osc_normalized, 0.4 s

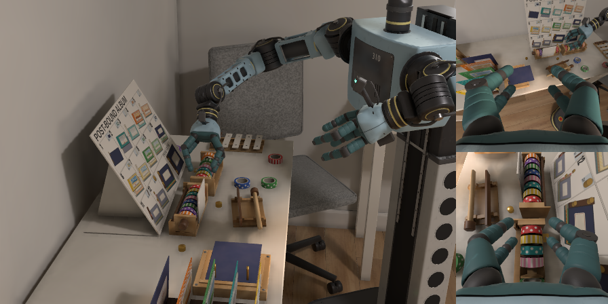R 545 -124 76, 31 66 -69, 90 -43 0, 52, tips 19 -35 131, 19 33 131, -19 34 131, -19 -33 131. L 401 329 317, 65 -54 -53, -64 -77 0, 56, tips 19 36 131, 19 -36 131, -19 -36 131, -19 36 131. Base. Camera 942 1350 814, -28 -87 -42, -95 31 0

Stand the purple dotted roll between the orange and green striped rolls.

[-0.028, -0.443, 0.306, -0.029, 0.023, -0.266, -0.02, 0.000, -0.002, 0.006, 0.000, 0.000, 0.000, 0.000, 0.000, 0.000, 0.000, 0.000, 0.000, 0.000, 0.000, 0.000, 0.000, 0.000, 0.000, -0.02, 0.000, 0.000, 0.000, 0.000, 0.000, 0.000, 0.000, 0.000, 0.000, 0.000, 0.000, 0.000, 0.000, 0.000, 0.000]
